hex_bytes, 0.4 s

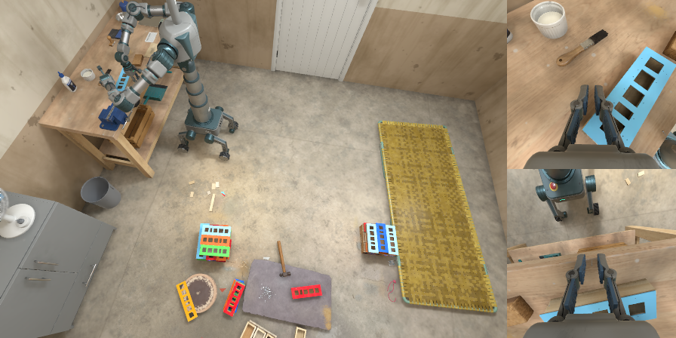R -870 1436 1410, 13 99 -5, -32 0 -95, 20. L -1062 1402 1379, -40 69 60, 83 0 55, 10. Base. Camera 2316, 0 90 43, 100 0 0

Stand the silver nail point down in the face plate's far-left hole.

6B280A87981569F841CAA800800800800800800E46800800800
